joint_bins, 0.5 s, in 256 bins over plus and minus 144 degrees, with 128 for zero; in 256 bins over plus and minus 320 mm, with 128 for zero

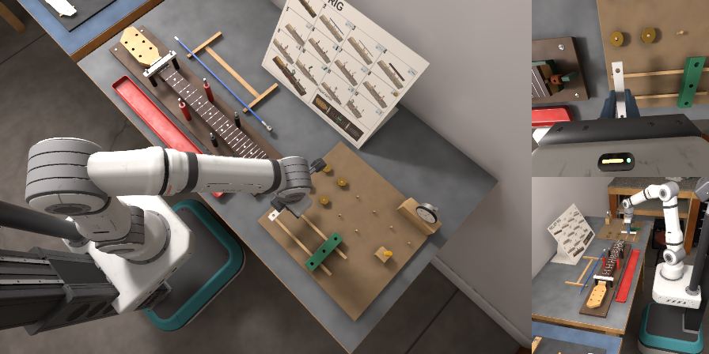R joints 36 9 113 1 59 -36, 414 -252 70, 0 1 -100, 0 -100 -1, 15. Torso joints 355. Camera 251 -363 891, 20 23 -95, 72 -70 -2

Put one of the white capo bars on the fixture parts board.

134 134 124 128 126 122 1 128
